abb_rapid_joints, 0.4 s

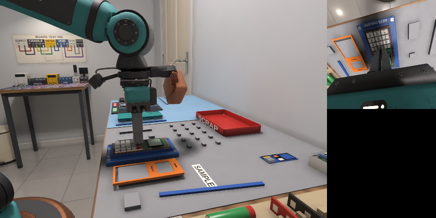R joints 13 -8 120 0 68 -19, 537 -115 43, 0 -1 -100, -11 99 -1, 5. Camera 547 -539 211, 12 96 -24, 99 -13 -2
MoveAbsJ [13.4,-7.9,120.1,-0.3,67.5,-19.5], vmax, fine, tool0;
g_MoveTo 4.9;

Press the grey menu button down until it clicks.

MoveAbsJ [13.4,-7.4,121.1,-0.4,66.1,-19.4], vmax, fine, tool0;
g_MoveTo 7.4;
